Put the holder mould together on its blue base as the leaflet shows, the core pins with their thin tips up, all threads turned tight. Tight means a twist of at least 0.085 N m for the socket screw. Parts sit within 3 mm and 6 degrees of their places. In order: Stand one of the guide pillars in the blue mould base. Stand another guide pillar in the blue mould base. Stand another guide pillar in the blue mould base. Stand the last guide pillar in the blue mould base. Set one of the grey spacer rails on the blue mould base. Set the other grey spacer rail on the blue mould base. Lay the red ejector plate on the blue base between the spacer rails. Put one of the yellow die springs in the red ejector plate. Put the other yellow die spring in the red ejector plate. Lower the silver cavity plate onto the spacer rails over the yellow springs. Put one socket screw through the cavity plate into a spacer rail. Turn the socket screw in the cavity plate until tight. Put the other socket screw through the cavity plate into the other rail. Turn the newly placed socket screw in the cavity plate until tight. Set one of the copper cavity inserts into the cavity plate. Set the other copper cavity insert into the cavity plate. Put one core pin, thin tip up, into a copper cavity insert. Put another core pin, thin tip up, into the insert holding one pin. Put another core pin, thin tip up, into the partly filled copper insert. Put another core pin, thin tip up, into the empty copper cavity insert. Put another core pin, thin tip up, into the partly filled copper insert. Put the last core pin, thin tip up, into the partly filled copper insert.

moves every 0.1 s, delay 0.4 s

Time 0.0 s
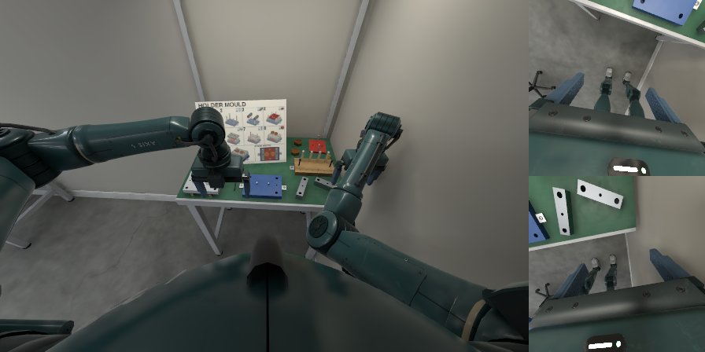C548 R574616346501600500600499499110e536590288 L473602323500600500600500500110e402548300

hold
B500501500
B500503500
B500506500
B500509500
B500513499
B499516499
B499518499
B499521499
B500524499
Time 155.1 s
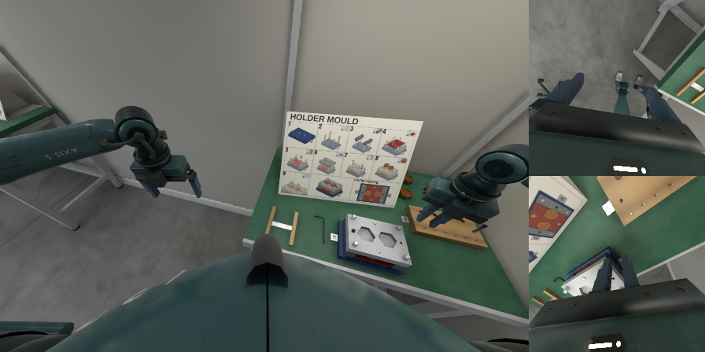C548 R615611307500600500586500448022e635539237 L439602323500600500600500500110e379545278

R551511502500477499500
R550511502500477499500
R550511502500477499500
R546510503500478500500
R540509502501481499500
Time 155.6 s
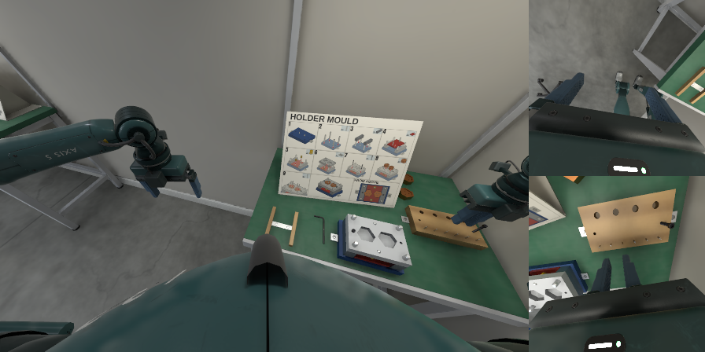C548 R643615308500600500599500488022e635539237 L439602323500600500600500500110e379545278

R524506501501488499500
R509502501500495499500
R501500501
hold
R499501500
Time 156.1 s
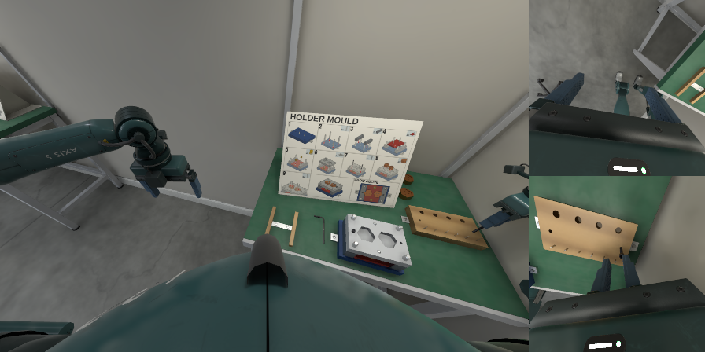C548 R665620309500600500597500523022e635543243 L439602322500600500600500500110e379545278

R500507501
R500512503500499500500
R500511503
R500505501
hold
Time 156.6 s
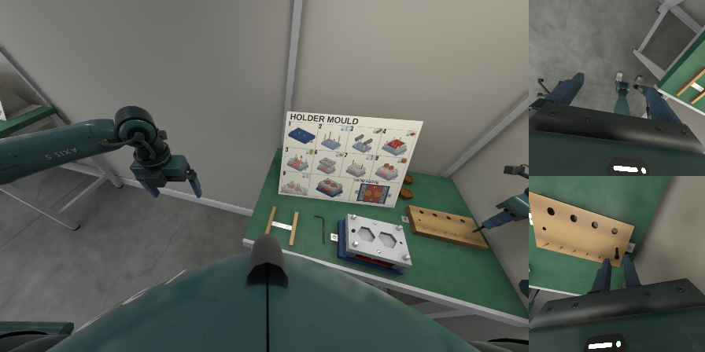C548 R665621309501600500597499524022e635543244 L439602323500600500600500500110e379545278

hold
R500500500500500500479
hold
hold
hold
hold
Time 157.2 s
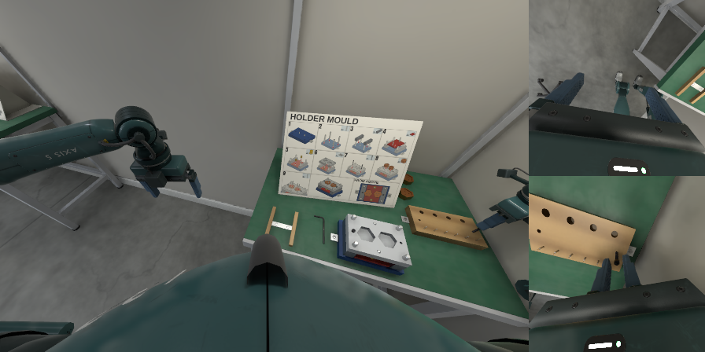C548 R665624310501600500597499525022e634544246 L439602323500600500600500499110e379545278

hold
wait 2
R500489500
R498477500500499500500
R489471497500493500500
R477473496500486500500
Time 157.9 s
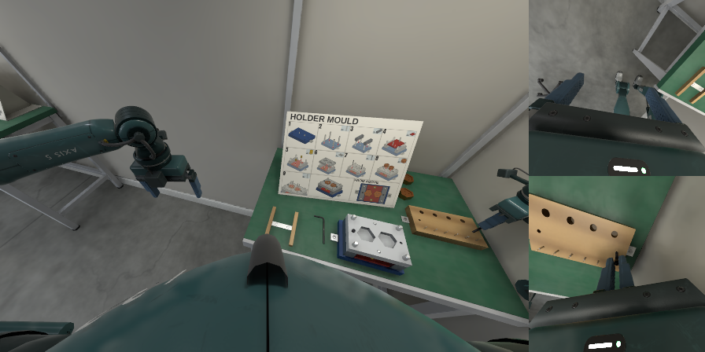C548 R665624310501600500597499525009e634544246 L439602323500600500600500499110e379545278

R465481493500478500500
R456489492500473501500
R452492491500470501500
R451493491500469501500
R452493491499470501500
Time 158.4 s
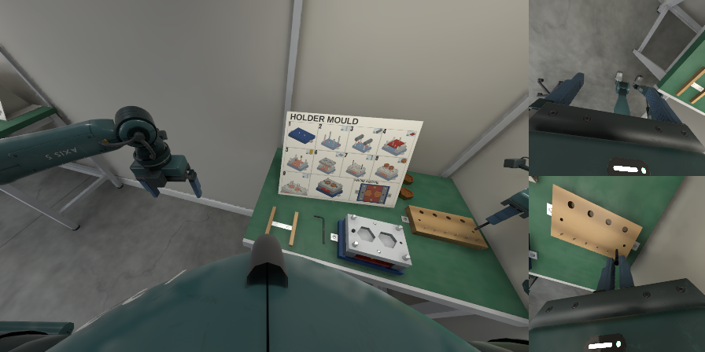C548 R656611308501600501590499543009e635539238 L439602323500600500600500500110e379545278

R452493491499470500500
R451493491500470500500
R451493490500470501500
R452493490499470501500
R452493491499470501500
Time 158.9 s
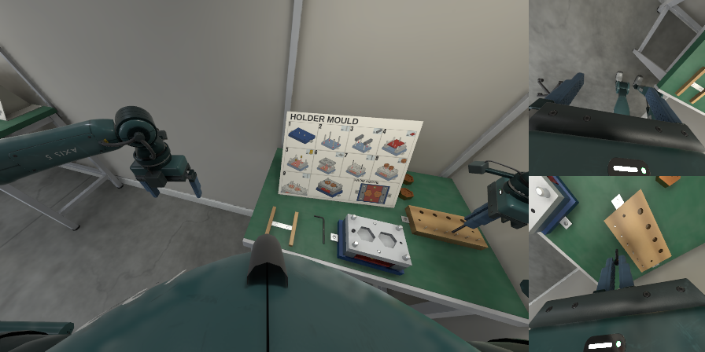C548 R630607303501600500554499584009e635535230 L439602323500600500600500500110e379545278

R452493491500470500500
R454494492500471500500
R463501493500477501500
R475508496500485501500
R488508498500492500500
